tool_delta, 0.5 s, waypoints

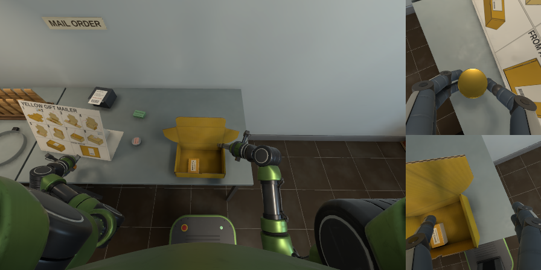R 150 752 352, -1 90 44, 96 14 -26, 126, tips 0 -75 145, 12 74 147, -12 74 147. L -673 858 310, -45 86 26, 52 1 86, 35, tips 0 26 144, 12 -25 146, -12 -27 146. Base. Head 0 60. Camera 924, 0 87 50, 100 0 0

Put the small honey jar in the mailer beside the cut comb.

R500501500500500500500t500501500i500501499m500501499 L412629383482502529485t500489497i500509498m500509498 B500500500
